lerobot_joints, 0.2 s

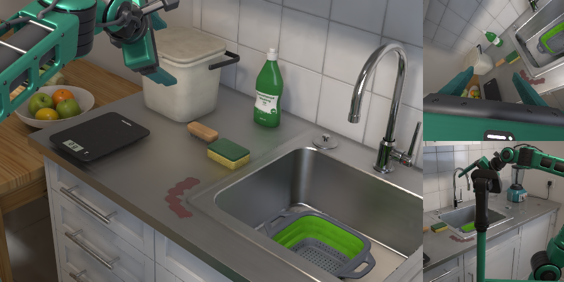R joints -89 -27 -25 112 7 38 51, 539 334 374, 30 75 -59, 19 -65 -74, 104. Camera 592 -807 840, 3 86 -50, 100 -2 3
{"j1.pos": -89.2, "j2.pos": -26.8, "j3.pos": -24.7, "j4.pos": 112.0, "j5.pos": 7.1, "j6.pos": 37.7, "j7.pos": 50.7, "grip.pos": 81}

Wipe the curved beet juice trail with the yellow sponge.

{"j1.pos": -89.8, "j2.pos": -17.4, "j3.pos": -30.3, "j4.pos": 106.5, "j5.pos": -0.3, "j6.pos": 41.1, "j7.pos": 32.9, "grip.pos": 81}
